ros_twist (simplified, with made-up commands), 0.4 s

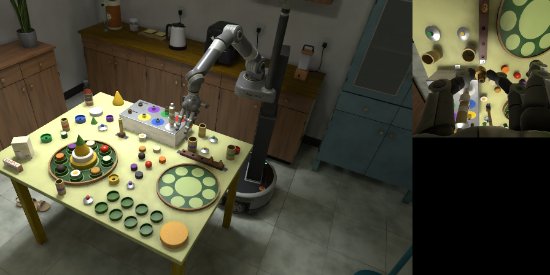R 339 608 1087, 2 6 -100, 24 97 7, 22, tips 0 -24 175, 30 108 170, 0 21 177, -30 99 175. Base. Camera -55 2080 2133, 16 -78 -60, -96 -25 8

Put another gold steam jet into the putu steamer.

twist: {linear: {x: 0.162, y: -0.074, z: 0.150}, angular: {x: -0.01, y: 0.00, z: 0.34}}
gripper: {position: 0.007}
thumb: {thumb_x: 0.000, thumb_y: 0.000, thumb_z: 0.000}
index: {index_x: 0.000, index_y: 0.000, index_z: 0.000}
middle: {middle_x: 0.000, middle_y: 0.000, middle_z: 0.000}
ring: {ring_x: 0.000, ring_y: 0.000, ring_z: 0.000}
cmd_vel: {linear: {x: 0.000, y: 0.000}, angular: {z: 0.000}}
